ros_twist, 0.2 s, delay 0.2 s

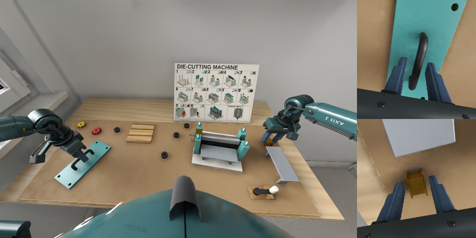R 490 -403 39, 0 0 -100, 3 100 0, 39. L 370 406 49, 0 1 -100, 42 91 1, 30. Base. Camera 111 3 540, 71 2 -71, 3 -100 0

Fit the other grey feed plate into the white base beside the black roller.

right_twist: {linear: {x: 0.000, y: 0.000, z: 0.000}, angular: {x: 0.00, y: 0.00, z: 0.00}}
right_gripper: {position: 0.000}
left_twist: {linear: {x: 0.000, y: 0.000, z: 0.000}, angular: {x: 0.00, y: 0.00, z: 0.00}}
left_gripper: {position: 0.000}
cmd_vel: {linear: {x: 0.000, y: 0.000}, angular: {z: 0.00}}
